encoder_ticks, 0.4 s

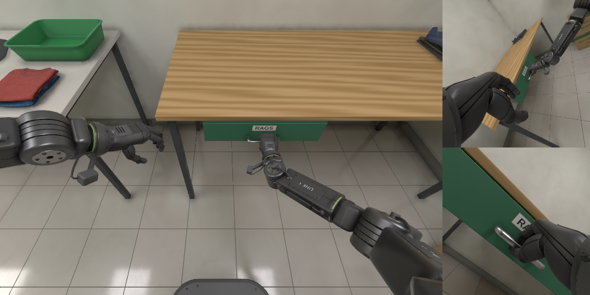R joints 33 27 -64 70 -54 -39 110, 642 -157 694, 67 1 -74, 74 1 67, 0, tips 13 38 103, 18 42 105, 4 36 102, -10 38 99, -22 48 91. L joints 131 72 -146 135 69 -21 22, 418 169 922, 15 -19 -97, -63 74 -24, 35, tips 13 -16 104, 17 -63 105, 3 -63 105, -10 -63 102, -23 -65 91. Torso joints 656. Base. Head 0 52. Camera 127 0 1319, 61 0 -79, 0 -100 0
2422,2357,1317,2848,1434,1604,3298,0,13,38,103,18,42,105,4,36,102,-10,38,99,-22,48,91,3543,2871,383,3590,2832,1814,2296,35,13,-16,104,17,-63,105,3,-63,105,-10,-63,102,-23,-65,91,656,0,0,2048,2049,2640

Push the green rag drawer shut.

2432,2349,1319,2836,1439,1609,3292,0,20,67,84,15,20,93,4,31,99,-10,38,99,-22,47,91,3543,2871,382,3589,2833,1815,2294,34,12,-15,104,17,-63,105,3,-63,105,-10,-63,102,-23,-65,91,657,0,0,2048,2050,2641
